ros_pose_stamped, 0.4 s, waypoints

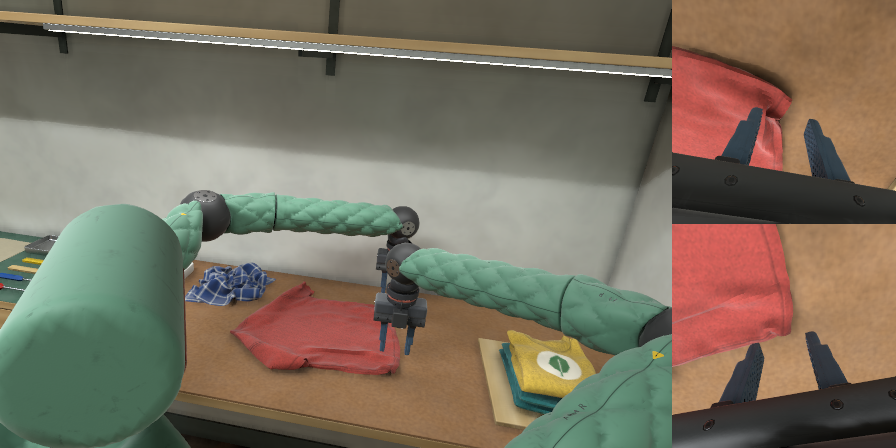R 730 -53 75, 0 0 -100, 38 -93 0, 45. L 958 52 77, 0 0 -100, 38 -93 0, 45. Base. Camera -99 -338 680, 82 46 -35, 51 -86 7
right_pose: {position: {x: 0.7299, y: -0.0534, z: 0.0751}, orientation: {x: 0.981, y: 0.193, z: 0.000, w: 0.001}}
right_gripper: {position: 0.0448}
left_pose: {position: {x: 0.9584, y: 0.0517, z: 0.0767}, orientation: {x: 0.981, y: 0.192, z: 0.002, w: 0.000}}
left_gripper: {position: 0.0450}
base: {forward: 0.0000, left: 0.0000, turn_left: 0.000}

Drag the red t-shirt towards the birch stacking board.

right_pose: {position: {x: 0.7286, y: -0.0542, z: 0.0255}, orientation: {x: 0.981, y: 0.193, z: -0.004, w: -0.017}}
right_gripper: {position: 0.0398}
left_pose: {position: {x: 0.9627, y: 0.0588, z: 0.0265}, orientation: {x: 0.981, y: 0.192, z: -0.002, w: -0.017}}
left_gripper: {position: 0.0400}
